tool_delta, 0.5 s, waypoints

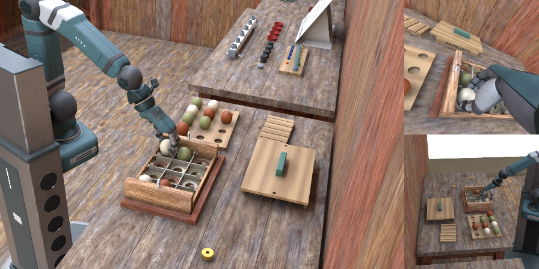R -66 787 1176, 9 98 20, 75 7 -66, 33, tips 16 22 124, 21 70 125, 4 70 125. Base. Camera 858, 3 54 84, 100 -6 0

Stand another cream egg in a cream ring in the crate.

R497501512499498496485t501513497i499492498m500496499 B500500500
